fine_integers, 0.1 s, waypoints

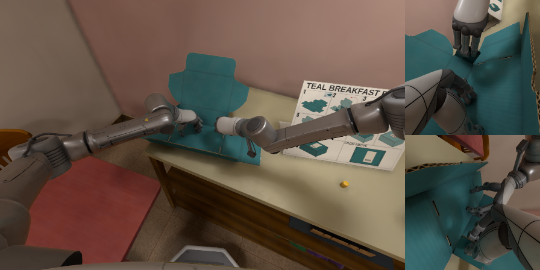R 645 -57 59, 70 -9 -71, 12 99 0, 0, tips 17 43 134, 24 55 135, 6 55 133, -12 54 131. L 636 96 19, 7 2 -100, -52 86 -2, 53, tips 13 -16 134, 26 -87 136, 7 -84 135, -11 -84 131. Base. Head 4 52. Camera 125 5 662, 61 4 -79, 7 -100 0
64465,-5726,5872,1434,23601,-606,0,1727,4273,13395,2433,5549,13531,573,5537,13336,-1165,5436,13124,63627,9640,1911,-8248,29578,-37,5272,1298,-1645,13400,2553,-8685,13590,680,-8389,13511,-1096,-8416,13135,0,0,0,704,9088

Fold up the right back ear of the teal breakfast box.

63254,-5611,1872,1301,24054,-490,14,2220,8237,11210,1914,3322,12322,580,4729,12932,-1082,4830,12916,63627,9640,3911,-8348,29585,-313,5266,1304,-1689,13510,2461,-8583,13490,680,-8589,13511,-1096,-8616,13135,-18,4,0,756,9088
